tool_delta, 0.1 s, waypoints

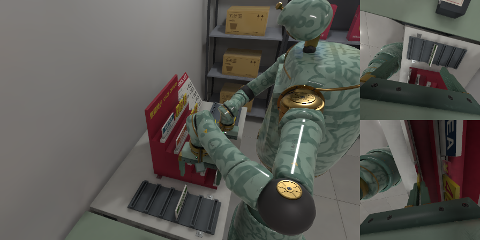R 191 744 814, 0 100 0, -95 0 33, 5. L 46 578 491, 0 100 0, -94 0 34, 110. Base. Camera 824, -2 58 82, 100 3 0

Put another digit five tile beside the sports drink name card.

R500500506500501501495 L499500500500500499501 B500500500
